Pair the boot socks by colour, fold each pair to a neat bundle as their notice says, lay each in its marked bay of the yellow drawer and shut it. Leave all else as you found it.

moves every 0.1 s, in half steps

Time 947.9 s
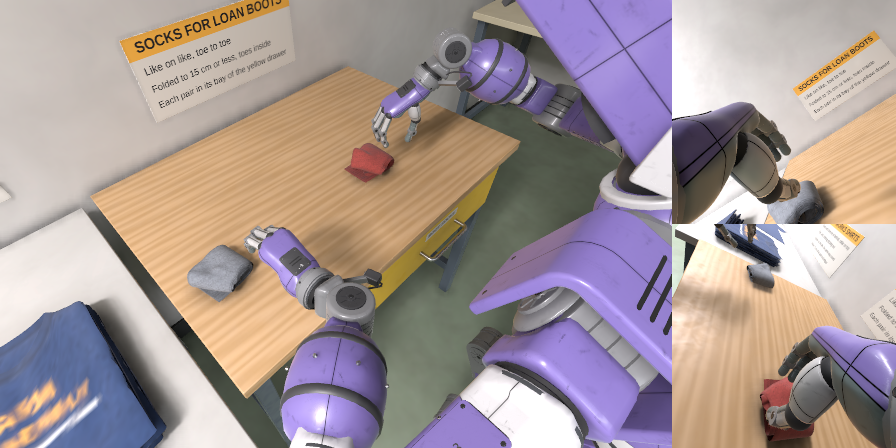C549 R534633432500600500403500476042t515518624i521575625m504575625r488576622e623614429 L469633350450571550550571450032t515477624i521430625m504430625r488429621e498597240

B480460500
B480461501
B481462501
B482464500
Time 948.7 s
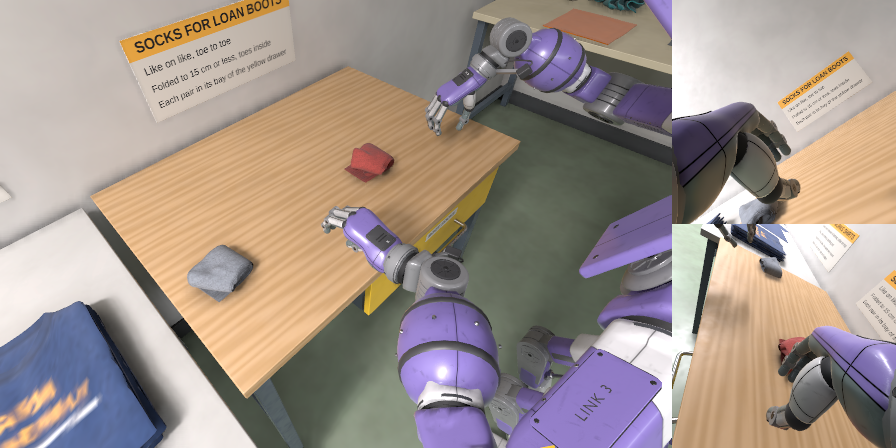C549 R567633443500600500403500476042t515518624i521575625m504575625r488576622e656614439 L501633360450571550550571450032t515477624i521430625m504430625r488429621e530597251

B488475500
B489479500
B491482500
B493485500
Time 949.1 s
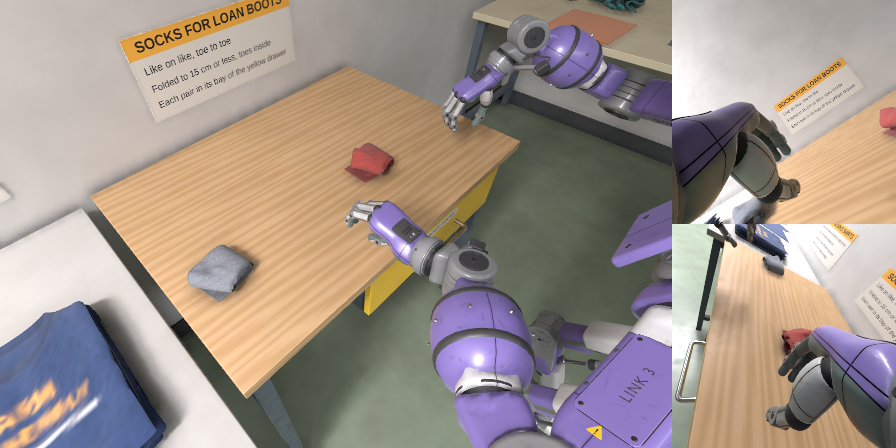C549 R576633446500600500403500476042t515518624i521575625m504575625r488576622e665614443 L511633363450571550550571450032t515477624i521430625m504430625r488429621e540597254

B495489500
B496493500
hold
hold
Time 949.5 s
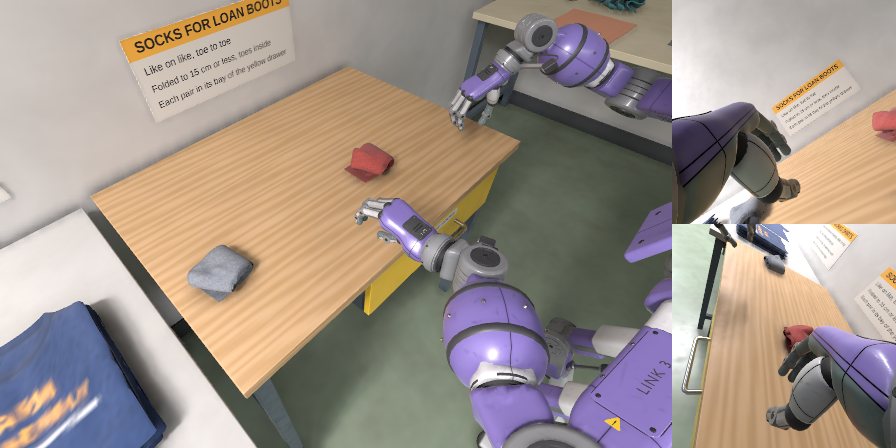C549 R580633447500600500403500476042t515518624i521575625m504575625r488576622e669614444 L515633364450571550550571450032t515477624i521430625m504430625r488429621e544597255

hold
hold
hold
hold
hold
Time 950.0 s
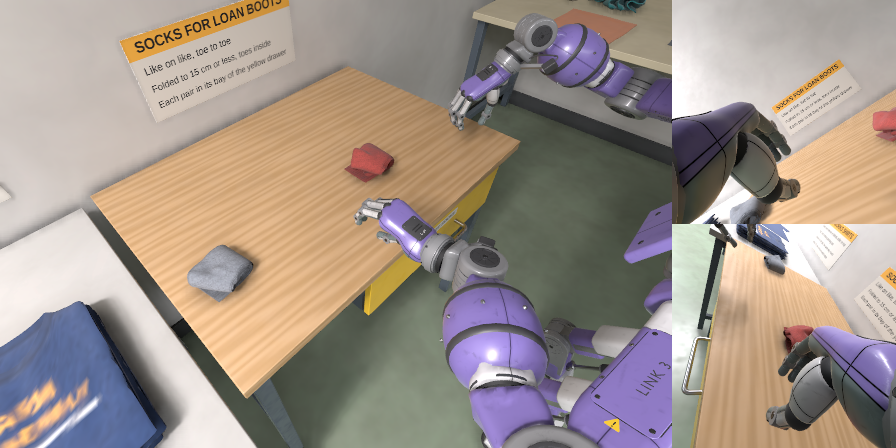C549 R580633447500600500403500476042t515518624i521575625m504575625r488576622e669614444 L514633364450571550550571450032t515477624i521430625m504430625r488429621e544597255

R467504499500514500500t500498500i500502500m500502500r500502500 L540518516
R434508500500528500500t500492500i500508500m500508500r500508500 L580538532500498500500
R416510498500534500500t500487500i500513500m500513500r500513500 L600548540
R416508498501536501500t500484500i500516500m500516500r500516500 L600548540
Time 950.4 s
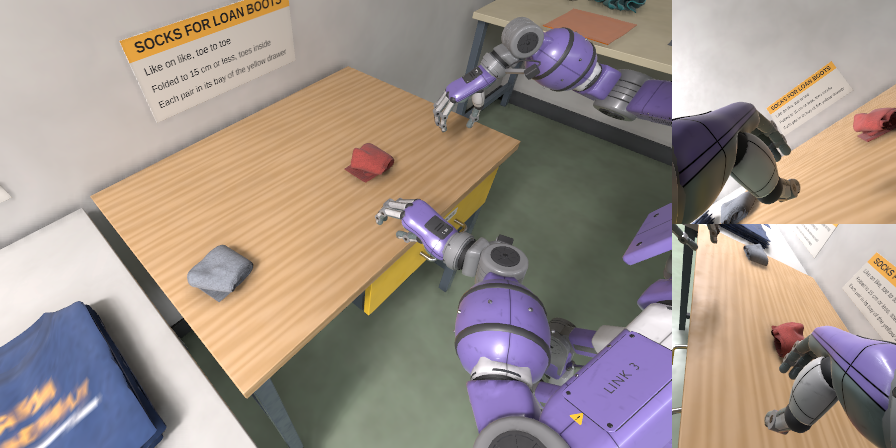C549 R571634447500600500401500488052t515514624i521581625m504581625r488581622e660615442 L525638369450571550551571451032t515477624i521430625m504430625r488429621e544612261

R416508498501536501500t500483500i500516500m500517500r500517500 L601546542500498500500
R418506499501534501500t501484499i500516499m500517500r500514499 L598546539
R418508499501534501500t500488499i500511499m500512500r500512499 L593552536
R416508498501536501500t500493499 L588560532500500500500
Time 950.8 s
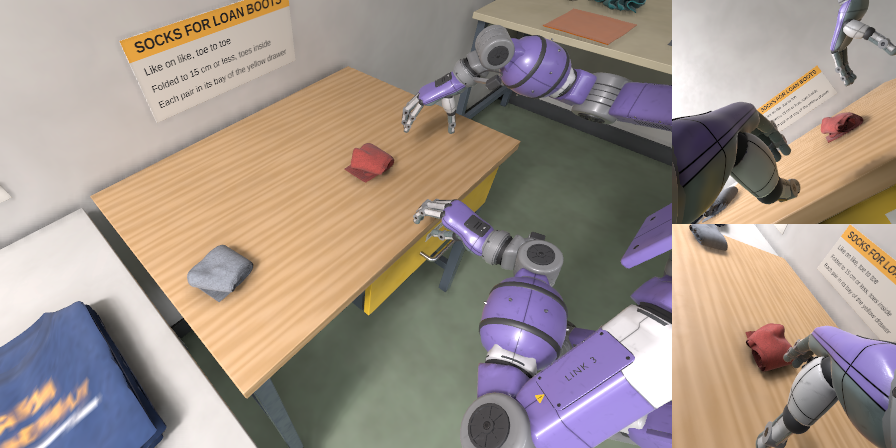C549 R552636446500600500401500516096t515491624i521604625m504604626r488603622e645614438 L548649378449571549551571451032t515477624i521430625m504430625r488429621e552636274

R416510498501536501500 L581572528e556572543
R416508498501536501500 L571582524500500500500e553556534
R418508499503536503500 L561588523
R416508498503536503500 L557586524
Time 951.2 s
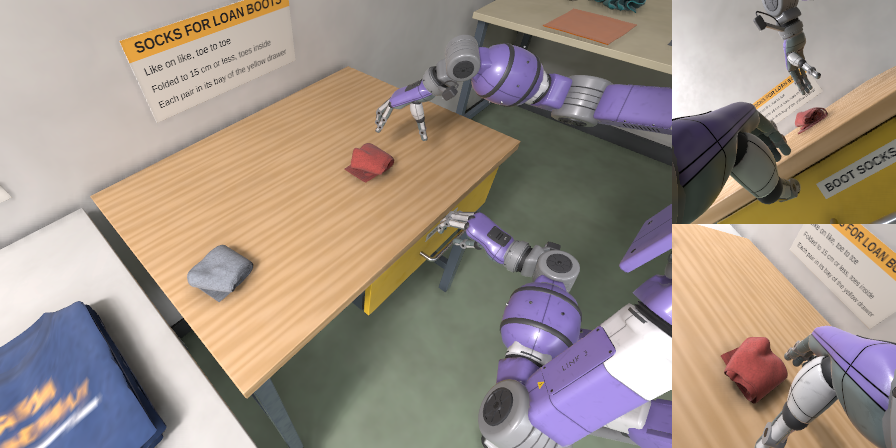C549 R534637445499600500409499541096t515488623i521605624m504606626r488607621e629611430 L563666384448570549551571452032t515477624i521430625m504430625r488429621e564649282

R418508499501534501500 L552576530
R419508497501534501500 L552568538
R449506498501522501500 L546560544
L545554549e539526554
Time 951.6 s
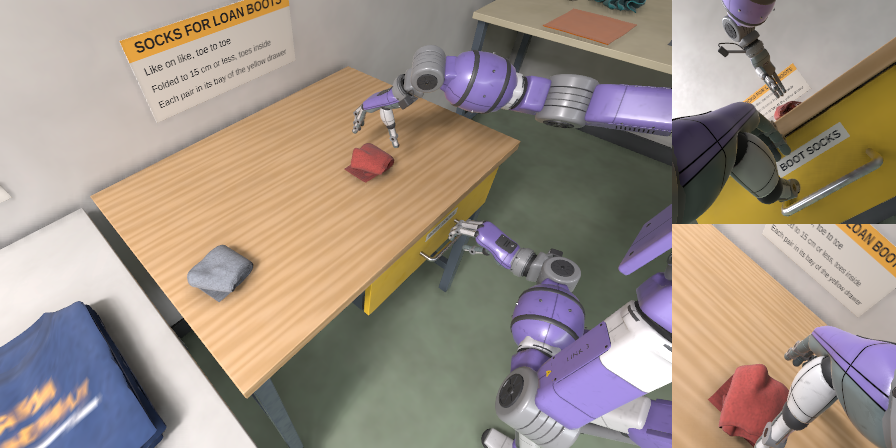C549 R520639444499600500420499560096t515488623i521605624m504606626r488607621e614603419 L574680392448570549551571452032t515477624i521430625m504430625r488429621e574657290

L545552551
L541546547
L525530526
L509512508
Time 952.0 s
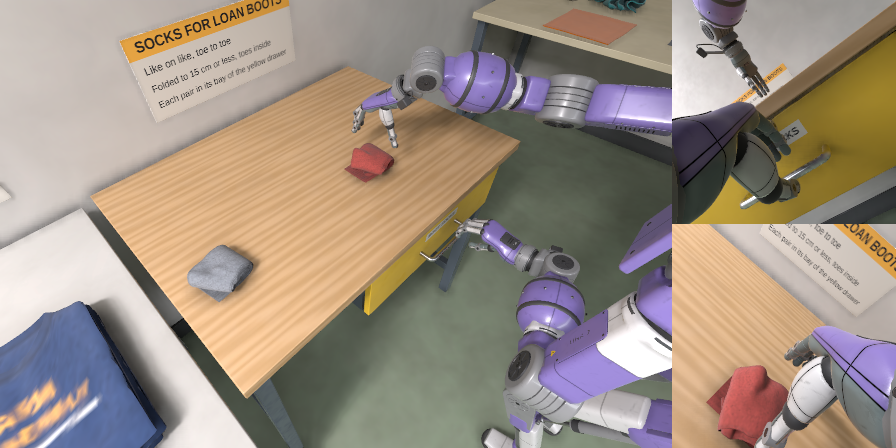C549 R520639445499600501420499560096t515488623i521605624m504606626r488607621e614603419 L581689401448570549551571451032t515477624i521430625m504430625r488429621e582661300

L500502500
hold
L493496499499500499500
L457484490496500496500
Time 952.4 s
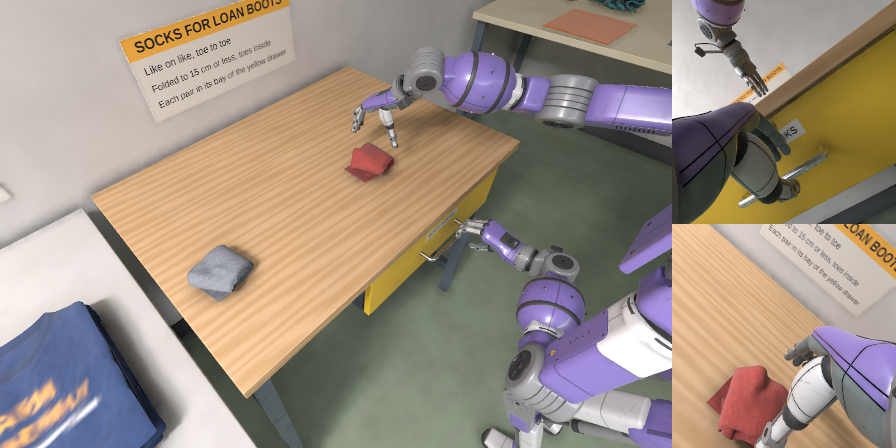C549 R520639445499600501420499560096t515488623i521605624m504606626r488607621e614603419 L581690401449571549551570451032t515477624i521430625m504430625r488429621e581661300

L416470478491500492500
L395464474488500489500e421462461
L395462474490500487500e419456464
L392460474490498487500e423450462
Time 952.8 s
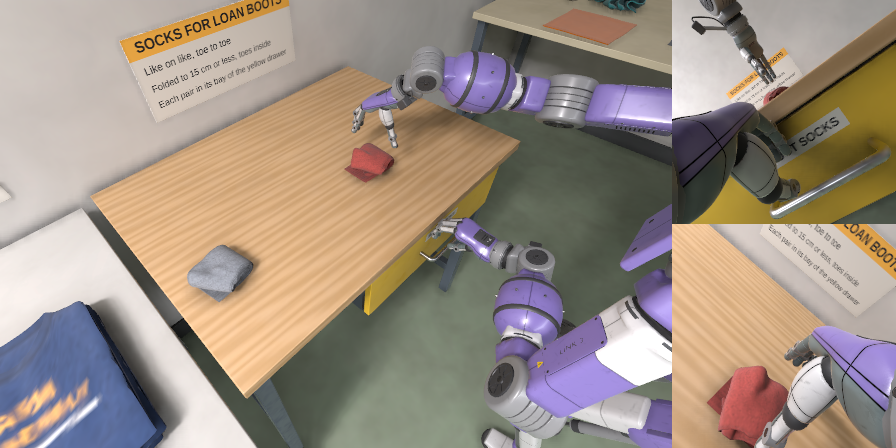C549 R520639445499600501420498560096t515488623i521605624m504606626r488607621e614603419 L563684395455578544556563446029t515477624i521430625m505436624r488429621e567654292

L382458476490496490500m499493501e426444465
L362456482488496489500m499486503
L497506506498502496500t500498500i500498501m499481504r499492502 B500500500
Li500497501m498481504r499492502
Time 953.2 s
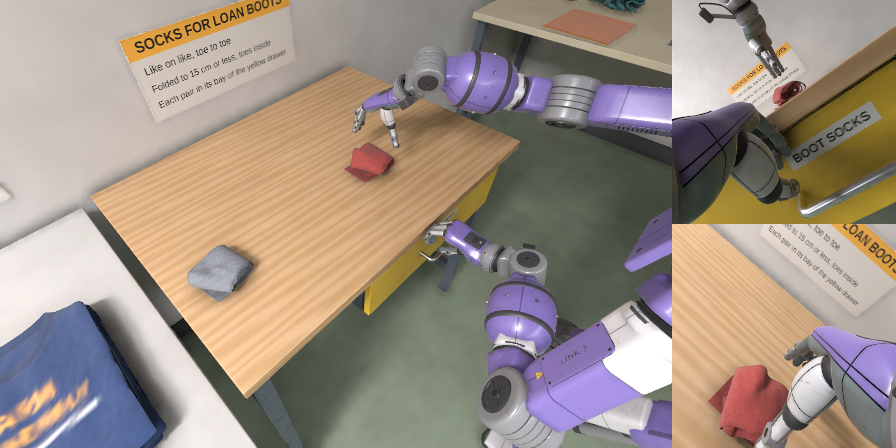C549 R520639444499600501420498560096t515488623i521605624m504606626r488607621e614603418 L558681390456579543557561445025t515477624i521432625m505443623r488435620e563650287

Li500499500m498479503r499493502
L492500509497500497500t500499500m498480503r499495501
Lm498479504r499496501
L489498509m498479504
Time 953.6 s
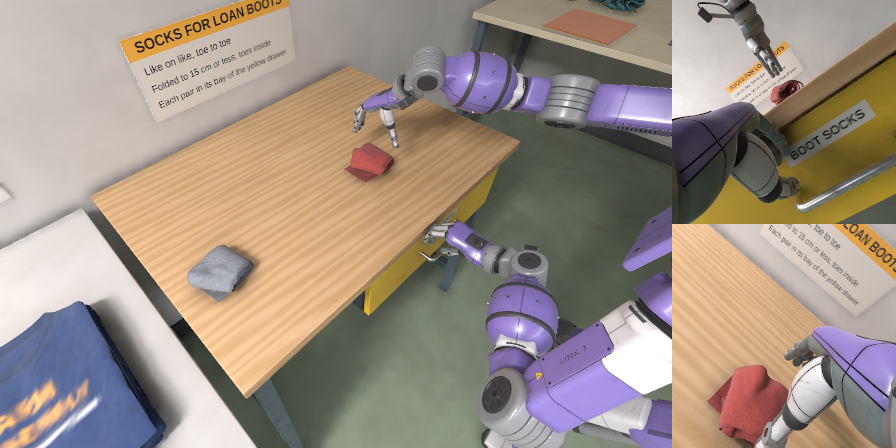C549 R520639445499600501420498560096t515488623i521605624m504606626r488607621e614603419 L559681390457580542557560444026t515475624i521431625m504437624r487429622e563650287

L490498507m498478504r500499500
L492498506m499478503
L492498506m499478503r501501500
L493498504m499478502r501502500
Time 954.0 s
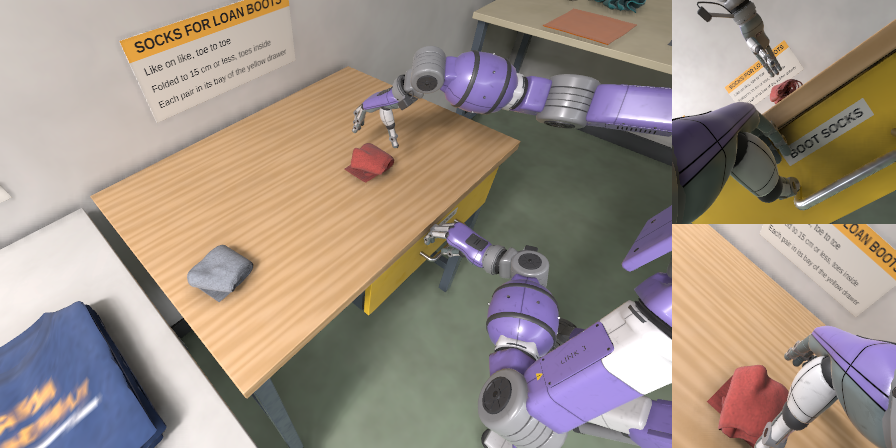C549 R520639445499600501420498560096t515488623i521605624m504606626r488607621e614603419 L559682390457580542557560444028t515475624i521431625m504433625r487429622e564651286

Lm499479502r501503499
L493496504i500501500
L493496504m500482502
L496496504
L496496504
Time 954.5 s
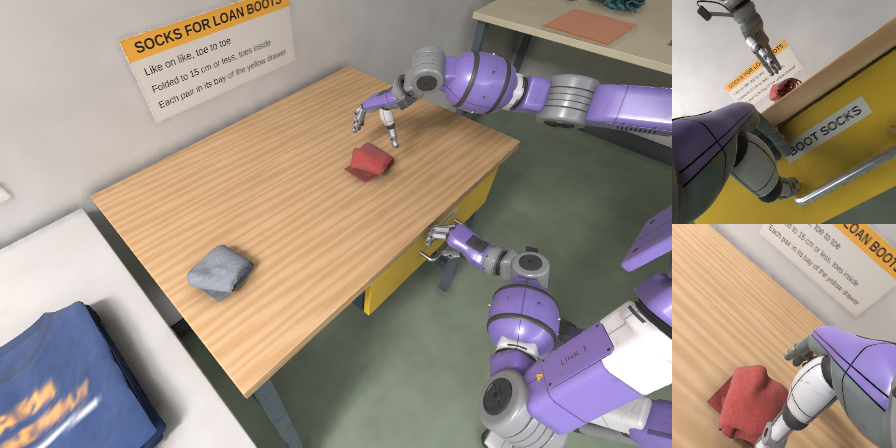C549 R520639445499600501420498560096t515488623i521605624m504606626r488607621e614603419 L560682389458580542558559444030t515475624i521432625m504428626r488431621e564651286

R514502503503500503500t500504501i500495501m500495499r500494500 L497484497501504501500t500501500i500499500r500499500
R544506503507502507500t500510501i500490501m500490499r500489500 L501460484504514504500m500486500
R572512505509504511500t500512501i500487501m500488500r500487500 L505440472507522507500m500488500
R591514504512504514500t500513500i500489500m500487500r500487500 L501426470509524508500m500491500
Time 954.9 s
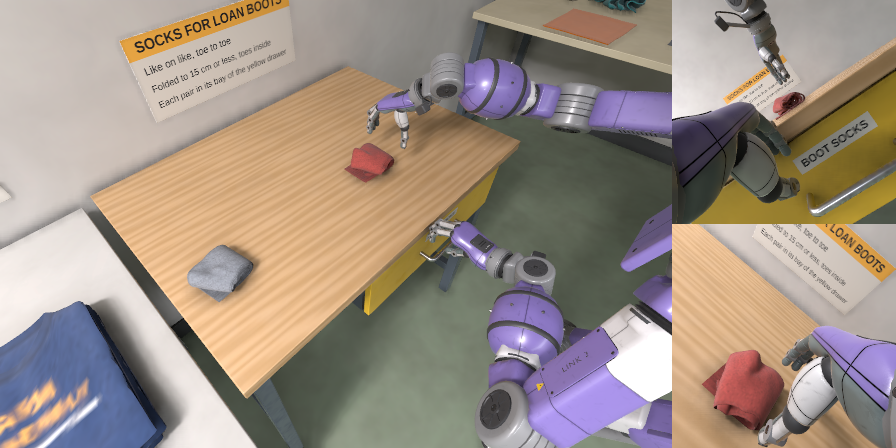C549 R530640446492600506421490561079t515499624i521593626m504595625r488594621e624612426 L560674385460577549549563440037t515476624i521431625m504416627r488430621e560646280

R605514503515504517500t500512500i500489500m500487500r500487500 L491414475510524507500m500502500
R616516503516504518500t500512500i500490500m500488500r500487500 L473404485510526507500t500509500i500491500m500503499r500491500
R618516504516504518500t500513500i500489500m500488500r500488500 L456412494509526505500t500514500i500485500m500499499r500487500
R616518506516504518500t500511500i500489500m500488500r500488500e633536523 L434426500504526504500t500518500i500482500m500492499r500485501
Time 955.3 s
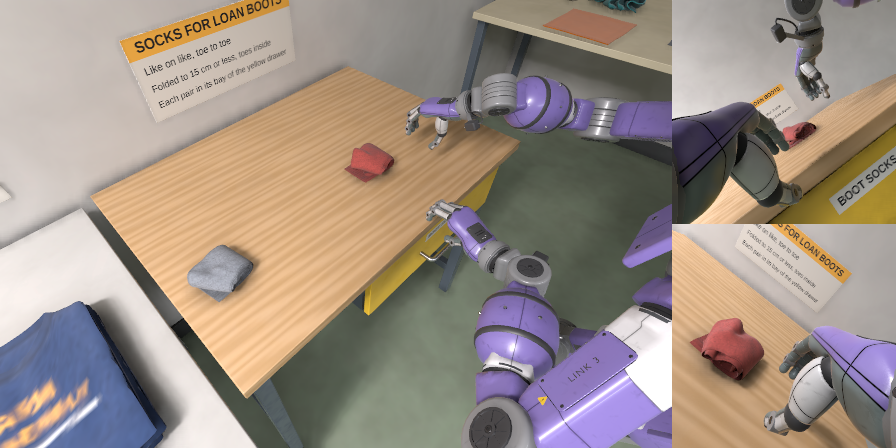C549 R554643447479596519426472561049t515515624i521579626m504579625r488577621e650625434 L554655383467572561535569437053t515486624i521420625m504417626r488420621e549630270

R618518507516504518500t500510500i500489500m500490500r500495500 L412442505497526500500t500518500i500482500m500487499r500483500
R616516506515504517500t500502500i500494500m500495500r500495500 L401458508491526497500t500518500i500483500m500484500r500482500
R618516504516506518500t500503500i500497500m500497500 L390466508490526496500t500517499i500484499m500483500r500484500
R608516503516506515500t500500499i500498500m500499500 L394472507491524497500r500491500
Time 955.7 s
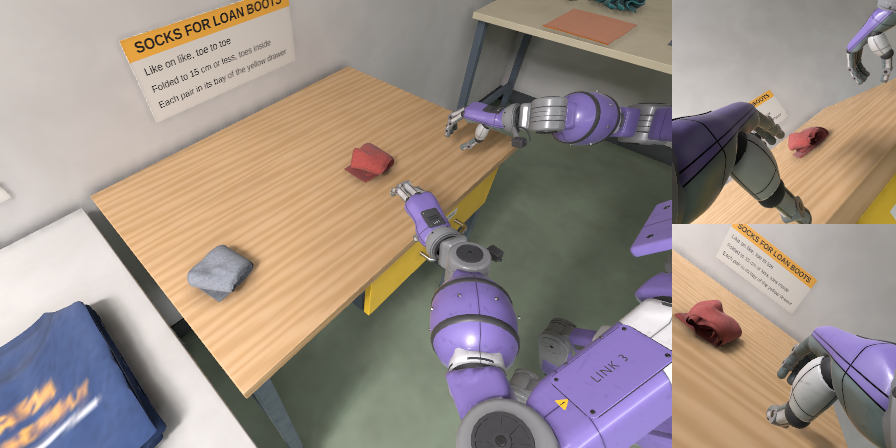C549 R574646449468590529432457560036t515520624i521571626m504571625r488571621e679630436 L536647384478576561524565428093t515507624i521399625m504399626r488400622e541610264

R598514505514504514500t500505499i500496499m500498500 L403474506493522496500t500505499i500495499r500493500
R584512505513502512500t500501500i500499500m500500501e603472485 L418478507494520497500
R585514507512504514500t500504500i500498500m500499500 L418480507493520499500
R592516505513504515500t500500501i500502500m500501500 L414480509491522497500
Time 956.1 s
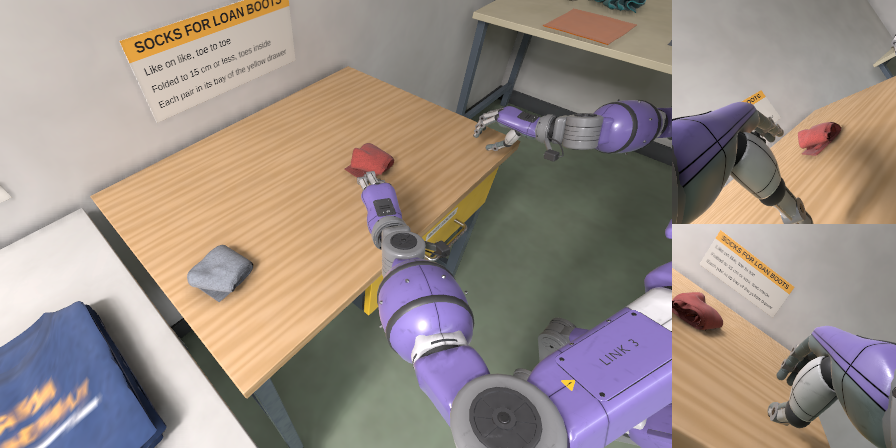C549 R596649451459582539440443556030t515524624i521568626m504570625r488571621e703625432 L515642385490580560513560421096t515512623i521395624m504394625r488393622e537599267

R595516502515504517500 L414478509490518496500e475466543
R595524499516504515500 L417482512486504495500e478468543
R586534491516504515500 L425490514480488492500e480460544
R562550479510502510500 L440494520479476491500e480444550
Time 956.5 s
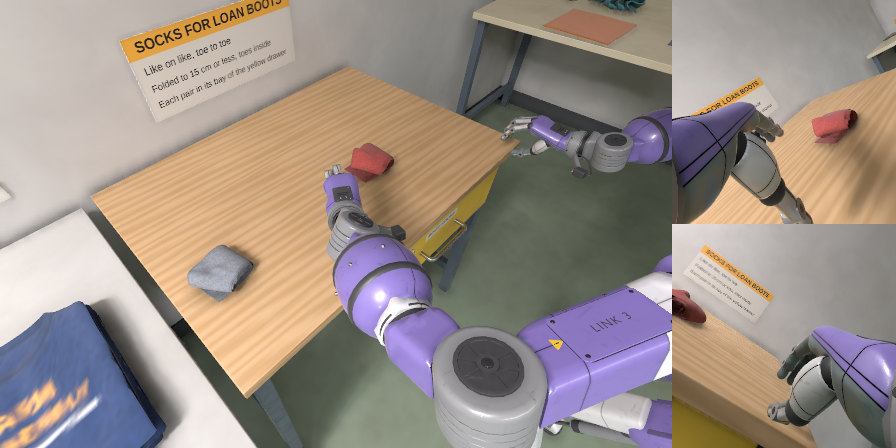C549 R614654450451572549448431551032t515523625i521570625m504571625r488571621e721614426 L499639387495586550516550415096t515512623i521395624m504394625r488393622e532592276

R536568468506502506500 L447496521479470491500e481424557
R506582459 L450498521479470491500
R489588454e484578462 L448496520479470491500
R484582459 L449496515479470491500
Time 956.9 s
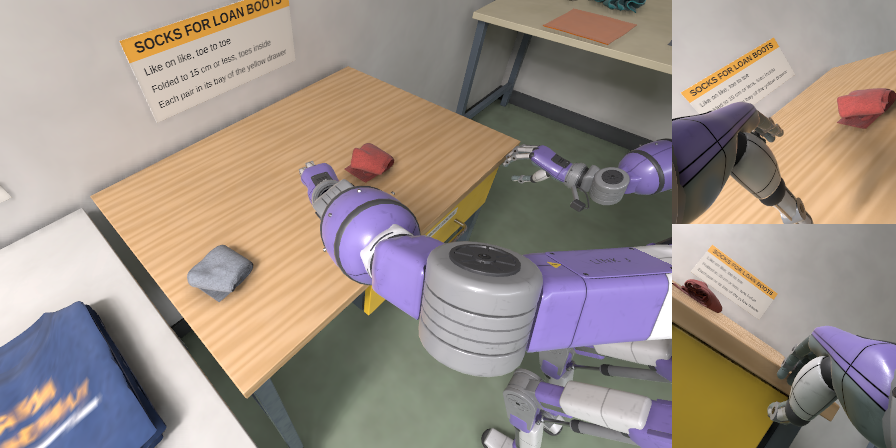C549 R616669442450571550450429550032t515523625i521570625m504571625r488571621e721624419 L489639390493593537535537414096t515512623i521395624m504394625r488393622e529575290

R481572468 L454496514480472492500e506434578
R478572474 L454498517480472492500e507462571
R474574478 L451500519479470491500e504484571
R480552486 L448500522479470491500e503502569
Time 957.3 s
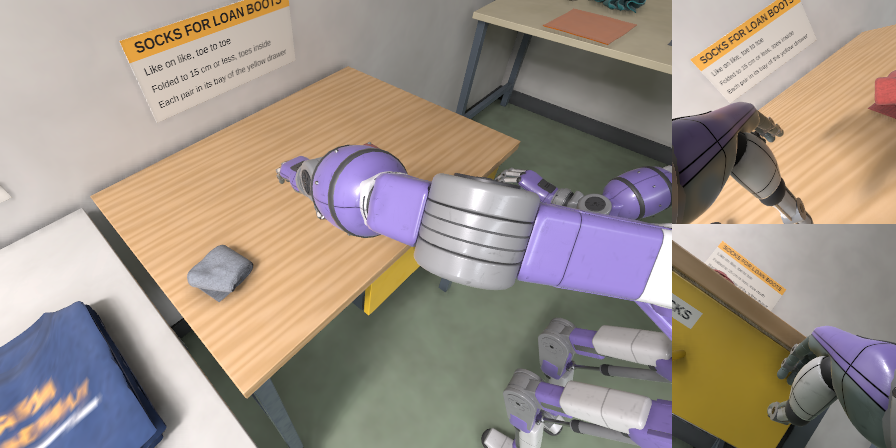C549 R611686436450571550450429550032t515523625i521570625m504571625r488571621e716637412 L478639393494598520556520420096t515512623i521395624m504394625r488393622e529566305

R491524492 L448500522477468492500e502516571
L448502522476468491500e503532575
R501500501 L450502521479470491500e505542582
L466506515486478492500e506536564
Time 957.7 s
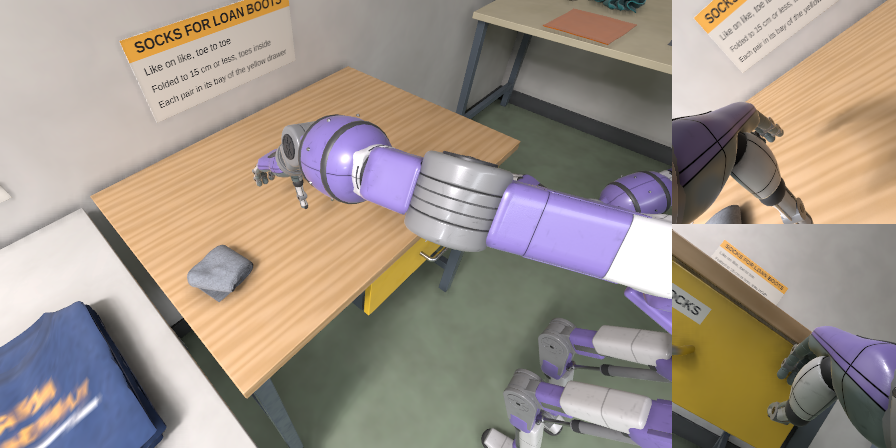C549 R610687436450571550450429550032t515523625i521570625m504571625r488571621e714639411 L467638396498600503574503432096t515512623i521395624m504394625r488393622e530572320

L486504509493490496500
hold
hold
hold
hold
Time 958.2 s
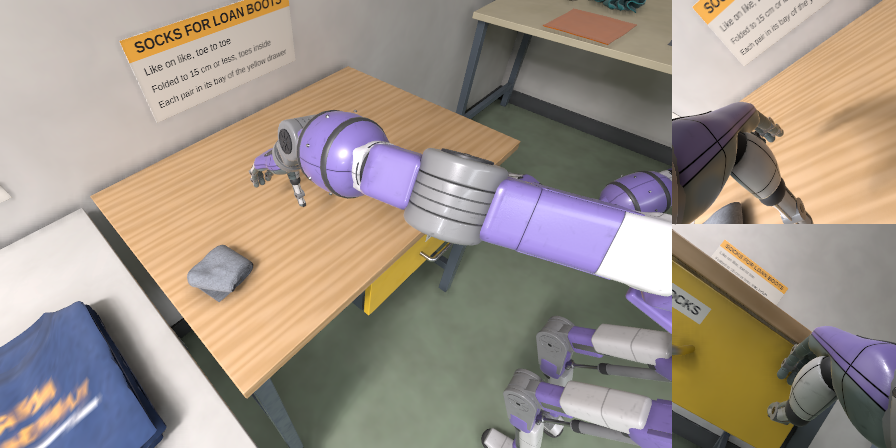C549 R610687436450571550450429550032t515523625i521570625m504571625r488571621e714639411 L466639397499600501575501434096t515512623i521395624m504394625r488393622e530574324

hold
B500504500
B499509500
B498516500
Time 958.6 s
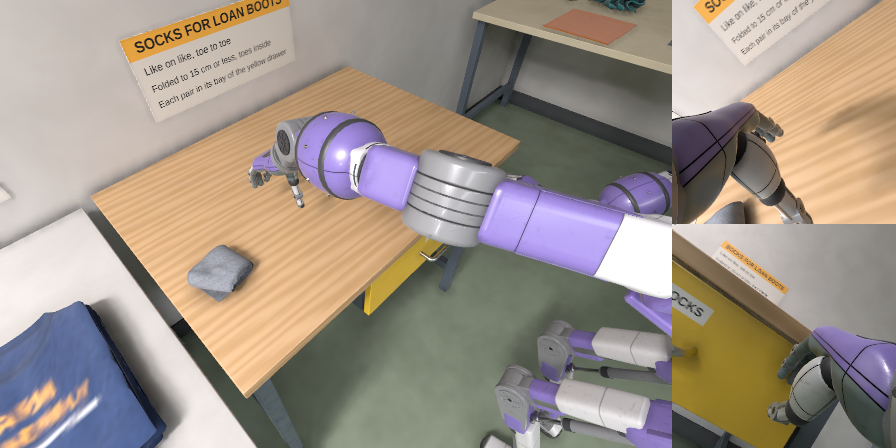C549 R609687434450571550450430550032t515523625i521570625m504571625r488571621e713639410 L465639395499600501575501434096t515512623i521395624m504394625r488393622e529574323

B497521500
B497526500
B496530500
B496533500
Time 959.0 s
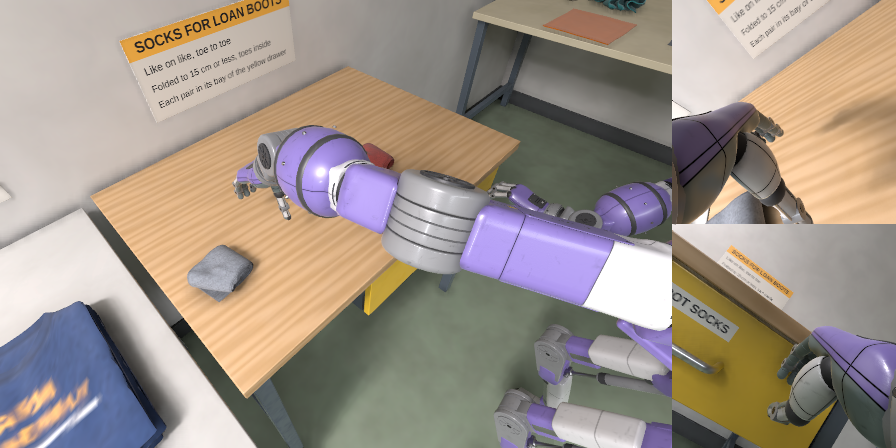C549 R603687426450571550450430550032t515523625i521570625m504571625r488571621e707639401 L459639388499600501575501434096t515512623i521395624m504394625r488393622e523574314

B495535500
B495536500
B495537500
B496537500
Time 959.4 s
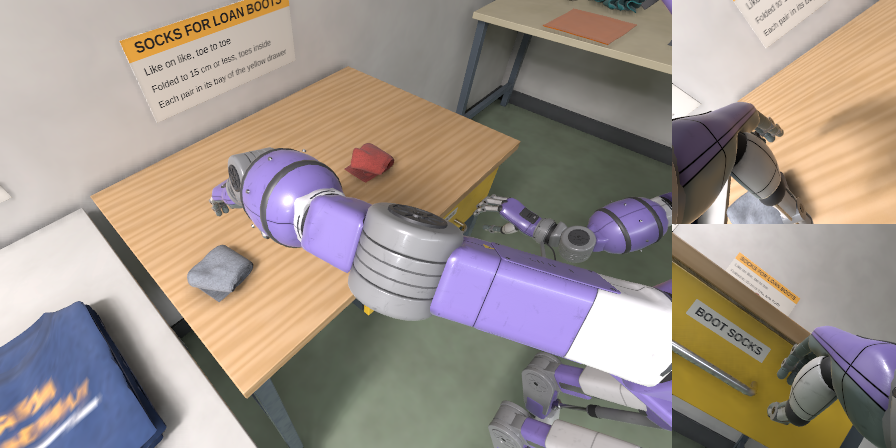C549 R592687412450571550450429550032t515523625i521570625m504571625r488571621e697639389 L448639373499600501575501434096t515512623i521395624m504394625r488393622e514574302

B496534500
B496531500
B496527500
B497523500
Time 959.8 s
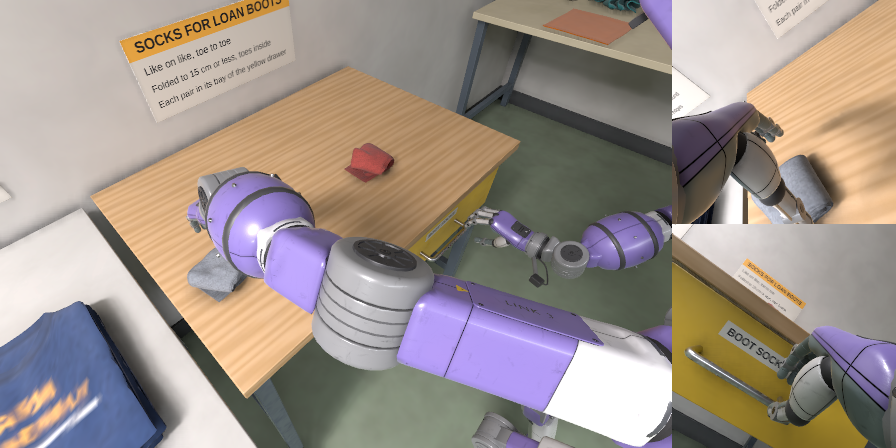C549 R584687402450571550450429550032t515523625i521570625m504571625r488571621e689639378 L440639363499600501575501434096t515512623i521395624m504394625r488393622e505574291

B498519500
B499513500
B499507500
hold
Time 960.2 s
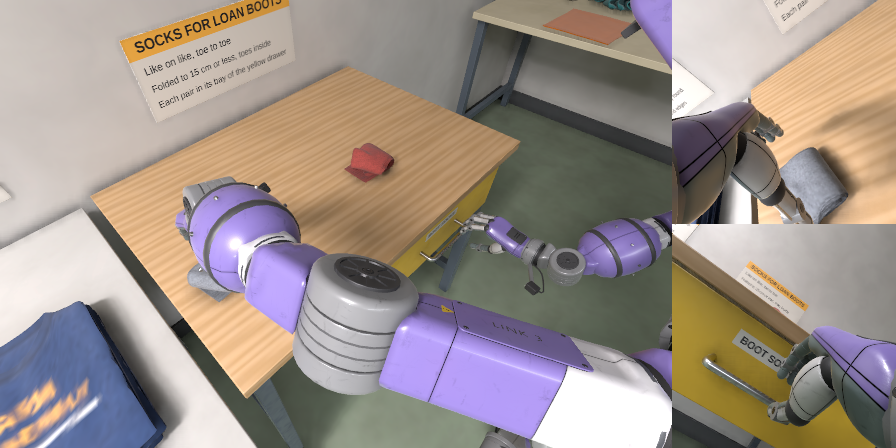C549 R581687398450571550450430550032t515523625i521570625m504571625r488571621e685639374 L437639359499600501575501434096t515512623i521395624m504394625r488393622e501574286

hold
hold
hold
hold
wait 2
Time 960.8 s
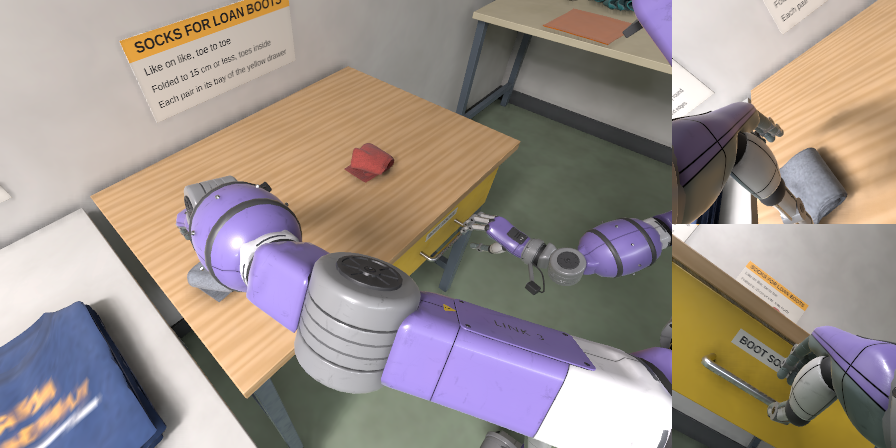C549 R581687399450571550450429550032t515523625i521570625m504571625r488571621e685639374 L437639360499600501575501434096t515512623i521395624m504394625r488393622e501574287

R492512509 L499530499500488500500
R483524517e490510499 L497560497500478500500e499532510
R481530523e477518498 L496572499500480500500e497544509
R481530520e476518496 L496562499501488501500e499544507
